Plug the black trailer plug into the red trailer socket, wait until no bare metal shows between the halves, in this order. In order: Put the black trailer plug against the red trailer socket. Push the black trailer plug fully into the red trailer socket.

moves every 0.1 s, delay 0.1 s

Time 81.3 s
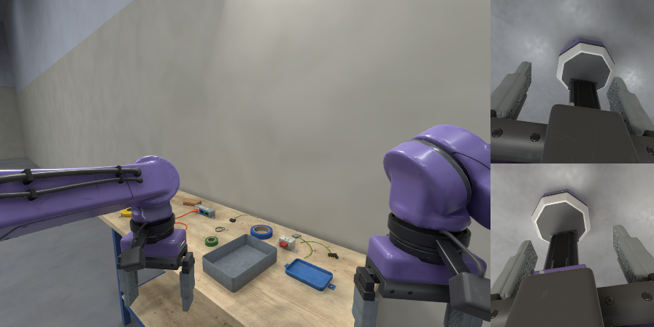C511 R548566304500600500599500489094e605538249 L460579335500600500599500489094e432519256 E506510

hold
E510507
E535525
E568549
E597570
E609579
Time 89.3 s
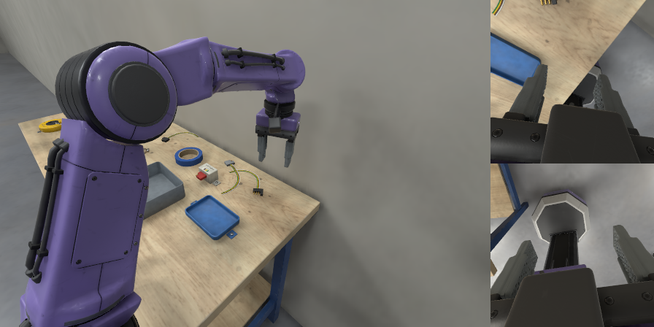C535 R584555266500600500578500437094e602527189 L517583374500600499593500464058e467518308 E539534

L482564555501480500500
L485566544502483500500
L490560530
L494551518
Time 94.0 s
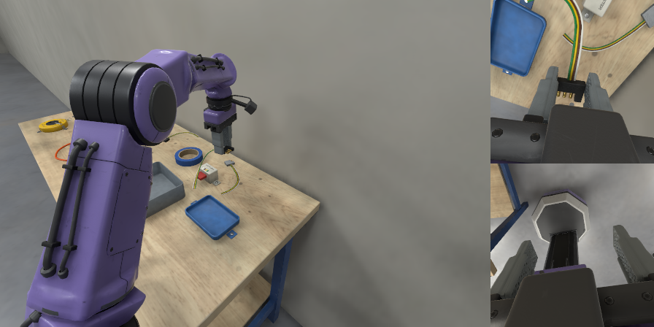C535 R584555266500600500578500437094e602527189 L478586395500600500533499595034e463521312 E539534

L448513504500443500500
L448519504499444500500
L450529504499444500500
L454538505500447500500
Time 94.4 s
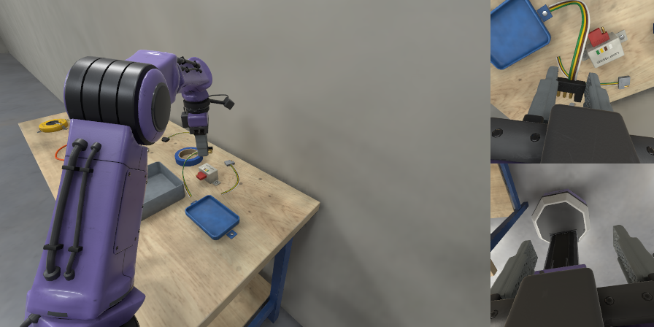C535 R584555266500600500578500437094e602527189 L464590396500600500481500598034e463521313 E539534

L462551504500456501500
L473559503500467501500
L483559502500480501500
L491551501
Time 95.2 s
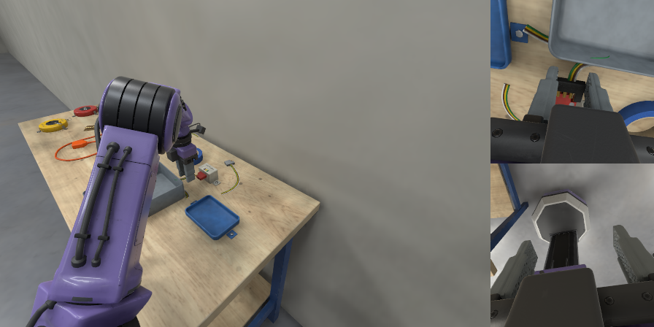C535 R584555266500600500578500437094e602527189 L449616397500600500430500571034e464529321 E539534

hold
hold
L500503500
L500506499500499500500
L501510500500498500500
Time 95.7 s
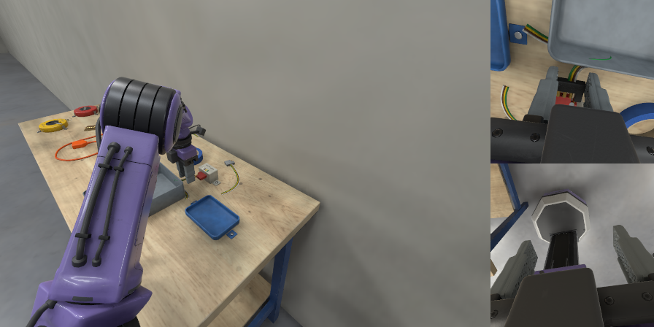C535 R584555266500600500578500437094e602527189 L450617397500600500430500571034e464529321 E539534

L501512500500497500500
L502511501500497500500
L502509502
L503505503
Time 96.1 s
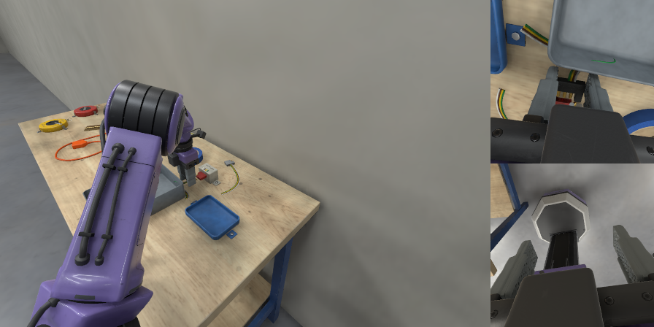C535 R584555266500600500578500437094e602527189 L450620398500600500428500569034e464531323 E539534

L504503504
L504501504
L505500504
L505500505
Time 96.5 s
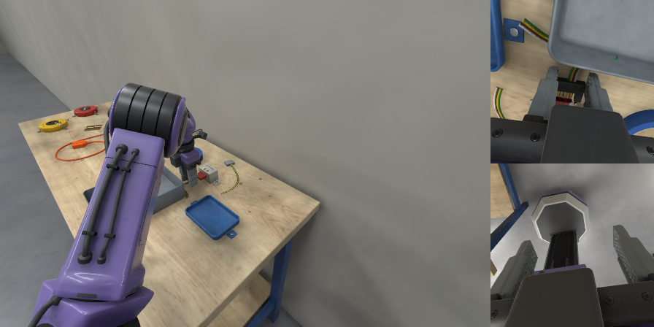C535 R584555266500600500578500437094e602527189 L451621399500600500427500569034e465532323 E539534

L505500505
L504500504
hold
hold
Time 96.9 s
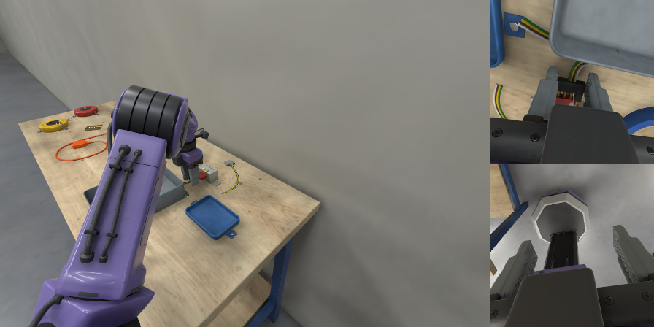C535 R584555266500600500578500437094e602527189 L452621400499600500427500569034e465533324 E539534

hold
L503500504
L505500506501501499500
L508500509
L510500511
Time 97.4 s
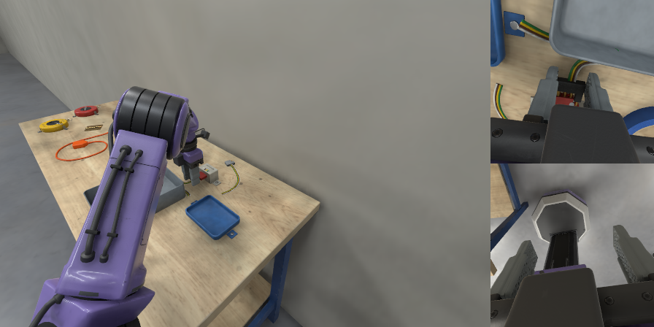C535 R584555266500600500578500437094e602527189 L453621401499600499428500569034e465533325 E539534

L511500512
L512500513
L513501514
L513501514
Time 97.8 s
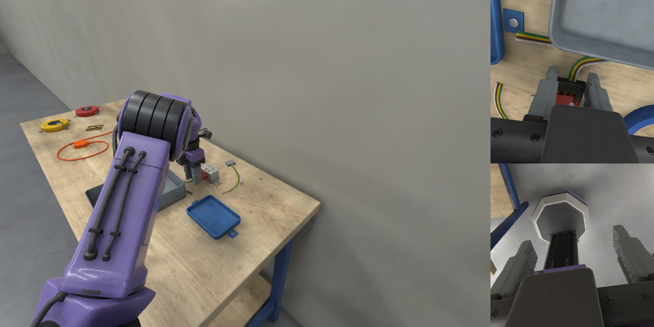C535 R584555267500600500578500437094e603527190 L454621402498600498429500570035e466535327 E539534

R503502503 L513501514
hold
hold
hold
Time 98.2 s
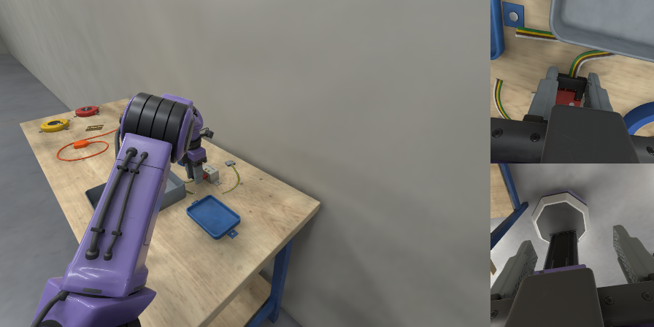C535 R584555266500600501578500437094e603527190 L455621403498600498429500570034e467536328 E539534

hold
L511501511
L512501512
L512501513
R503502505
hold
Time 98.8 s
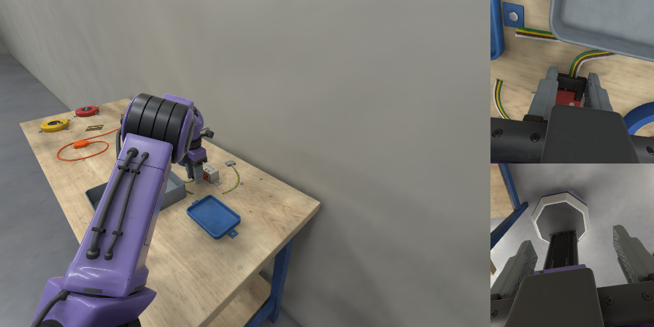C534 R584555266500600501578500437094e603527190 L455621403498600498429500570034e467536328 E539534

hold
L513501514
L514501515
L515501515
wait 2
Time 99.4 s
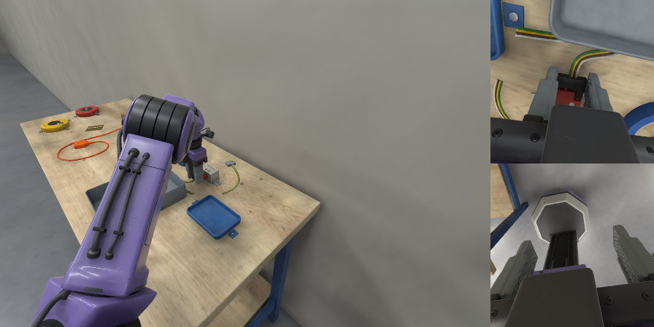C534 R584555267500600501578500437094e603527190 L455621403498600497429500571034e467537329 E539534

R504502506
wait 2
L509501510
L505501505
L502501502
L501501501
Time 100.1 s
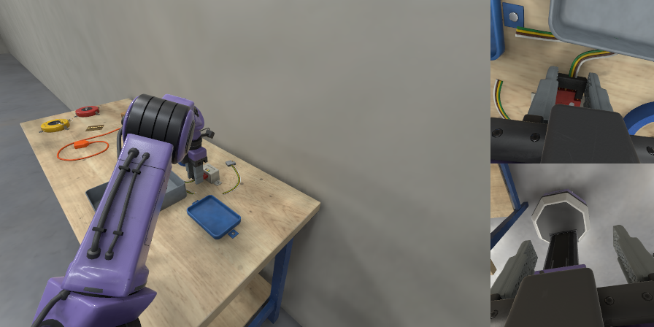C534 R584555267500600501578500437094e603527190 L455621403498600497429500571034e467536328 E539534

L500501500
R501501502
L501500501
L501500501
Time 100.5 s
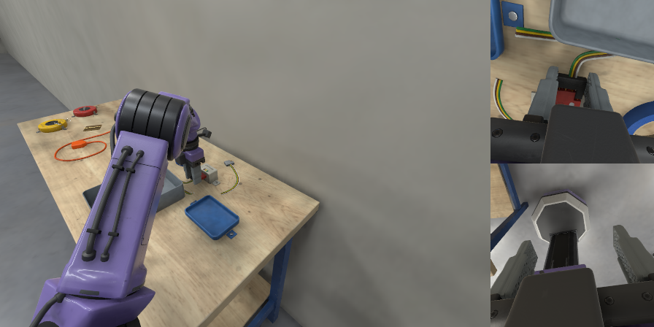C535 R584555266500600500578500437094e602527189 L454621402500600500428500570034e465534325 E539534

R500500501e497497499 L500500501
R500500501
hold
hold
